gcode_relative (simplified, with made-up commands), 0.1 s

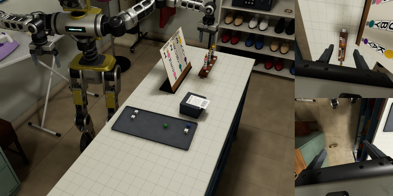R 356 -69 332, 0 0 -100, 0 100 0, 110. L -105 719 257, 0 0 -100, -39 -92 0, 60. Base. Camera 1460 680 1113, -75 -16 -64, -18 98 -4

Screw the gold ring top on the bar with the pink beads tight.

M2
